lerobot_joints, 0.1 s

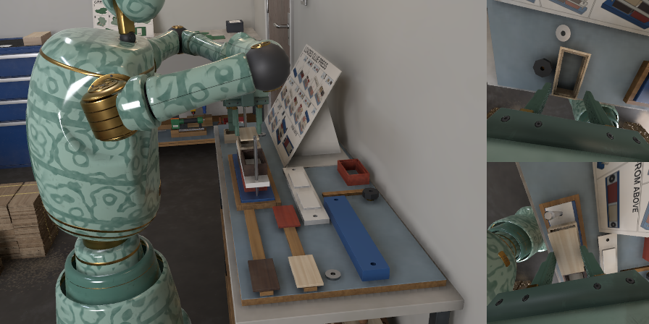R joints 118 9 -93 108 133 -102 41, 406 29 137, 0 1 -100, 100 -2 0, 47. L joints 113 73 -102 138 121 -103 94, 382 285 74, 0 1 -100, -6 -100 -1, 63. Torso joints 199. Base. Camera 279 -1198 572, 8 92 -39, 99 -11 -5
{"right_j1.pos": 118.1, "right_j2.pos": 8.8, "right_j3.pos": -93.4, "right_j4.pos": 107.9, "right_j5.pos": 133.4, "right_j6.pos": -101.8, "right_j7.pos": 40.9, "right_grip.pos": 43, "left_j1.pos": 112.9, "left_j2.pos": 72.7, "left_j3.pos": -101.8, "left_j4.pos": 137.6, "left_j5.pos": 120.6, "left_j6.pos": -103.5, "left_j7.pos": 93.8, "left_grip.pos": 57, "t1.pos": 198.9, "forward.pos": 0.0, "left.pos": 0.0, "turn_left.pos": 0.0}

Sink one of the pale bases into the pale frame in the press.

{"right_j1.pos": 117.8, "right_j2.pos": 8.8, "right_j3.pos": -93.6, "right_j4.pos": 107.9, "right_j5.pos": 132.9, "right_j6.pos": -101.7, "right_j7.pos": 40.9, "right_grip.pos": 36, "left_j1.pos": 112.9, "left_j2.pos": 72.7, "left_j3.pos": -101.8, "left_j4.pos": 137.5, "left_j5.pos": 120.6, "left_j6.pos": -103.5, "left_j7.pos": 93.8, "left_grip.pos": 57, "t1.pos": 198.9, "forward.pos": -0.1, "left.pos": -0.1, "turn_left.pos": 0.0}
